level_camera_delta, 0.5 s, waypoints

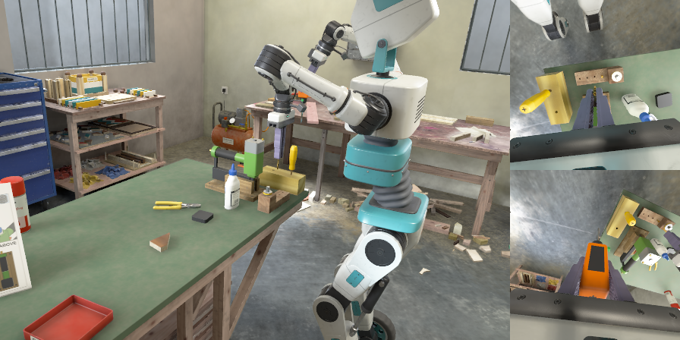R 213 262 1733, -40 91 13, -32 0 -95, 42. L 114 477 1470, 0 100 0, -52 0 -85, 8. Base. Camera 1429, 2 35 94, 100 -5 0

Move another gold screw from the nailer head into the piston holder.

R500499500500500500490 L502595500500500500499
